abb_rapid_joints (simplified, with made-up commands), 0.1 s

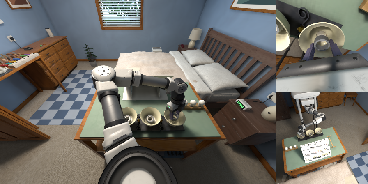R joints -29 103 98 119 70 70 -117, 566 -238 129, -19 -12 -97, 53 -85 0, 49. Torso joints 664. Base. Head 0 45. Camera 251 0 658, 71 0 -71, 0 -100 0
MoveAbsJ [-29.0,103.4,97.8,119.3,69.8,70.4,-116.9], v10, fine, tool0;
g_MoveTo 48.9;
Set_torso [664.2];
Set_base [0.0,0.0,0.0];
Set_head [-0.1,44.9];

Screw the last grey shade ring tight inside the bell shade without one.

MoveAbsJ [-28.9,103.1,98.4,119.3,70.3,70.0,-117.0], v30, fine, tool0;
g_MoveTo 39.2;
Set_base [-0.1,0.0,0.0];
